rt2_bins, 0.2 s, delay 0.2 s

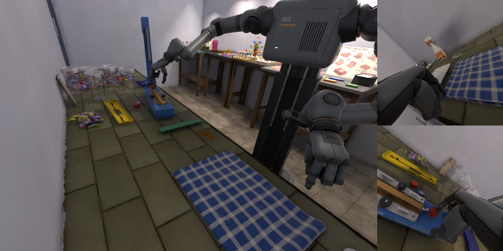R 421 -595 106, -5 -11 -99, 81 -59 2, 27, tips 17 18 124, 26 79 127, 6 44 75, -13 40 67. L 599 253 71, 30 15 -94, -85 -40 -34, 0, tips 24 -44 81, 24 -47 124, 6 -44 75, -13 -41 67. Base. Camera 1031 226 395, -64 -58 -50, -69 72 4

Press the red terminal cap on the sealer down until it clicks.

0 128 128 128 128 128 128 187 128 128 128 128 128 128 128 128 128 128 128 128 128 128 128 128 128 128 255 128 128 128 128 128 128 128 128 128 128 128 128 128 128 128
